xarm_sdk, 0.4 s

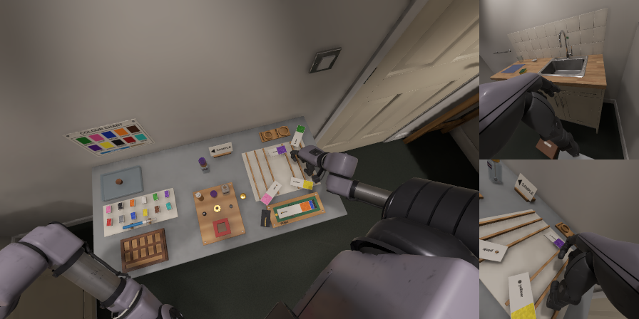R 232 -429 53, -2 7 -100, 97 -23 -4, 28, tips 16 17 109, 24 76 110, 5 43 74, -11 40 66, -27 38 59. L 509 394 335, 40 14 -91, 12 -99 -10, 96, tips 15 12 123, 26 -105 124, 5 -106 125, -16 -106 122, -40 -102 103. Base. Camera 200 -40 887, 26 -26 -93, -71 -71 0
right.set_servo_cartesian([231.9, -429.1, 52.9, -177.8, -3.7, 76.4])
right.set_gripper_position(247)
right.move_thumb(15.6, 16.7, 108.7)
right.move_index(23.5, 75.9, 110.0)
right.move_middle(5.0, 43.1, 73.7)
right.move_ring(-11.3, 39.8, 66.0)
right.move_little(-27.0, 37.6, 59.4)
left.set_servo_cartesian([509.3, 393.7, 334.7, -173.9, -24.1, 4.6])
left.set_gripper_position(850)
left.move_thumb(15.0, 12.0, 123.1)
left.move_index(25.9, -105.4, 124.4)
left.move_middle(5.0, -106.2, 125.3)
left.move_ring(-16.1, -106.4, 121.7)
left.move_little(-39.7, -102.0, 103.2)
base.move(0.0, 0.0, 0.0)

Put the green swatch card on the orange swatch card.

right.set_servo_cartesian([298.6, -520.5, 52.6, -175.6, -5.5, 92.0])
right.set_gripper_position(250)
right.move_thumb(15.7, 17.4, 108.7)
right.move_index(23.5, 76.0, 110.0)
right.move_middle(5.0, 43.8, 73.1)
right.move_ring(-11.3, 39.8, 66.1)
right.move_little(-27.1, 37.6, 59.5)
left.set_servo_cartesian([509.3, 394.0, 334.8, -173.8, -24.1, 4.6])
base.move(0.1, -0.1, 0.0)
